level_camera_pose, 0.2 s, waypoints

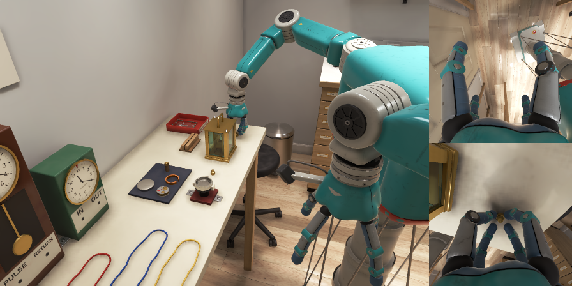R 70 581 1072, 0 100 0, 64 0 77, 22, tips 0 -18 123, 18 0 123, 0 18 123, -18 0 123. L 176 370 322, 0 100 0, -40 0 92, 126, tips 0 73 123, 73 0 123, 0 -73 123, -73 0 123. Base. Camera 604, -2 51 86, 100 3 0
R518645518500600500564500577022t500500500i500500500m500500500r500500500 L544592330500600500460500592126t500500500i500500500m500500500r500500500 B500500500

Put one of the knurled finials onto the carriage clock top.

R517648518500600500564500577022r500500499
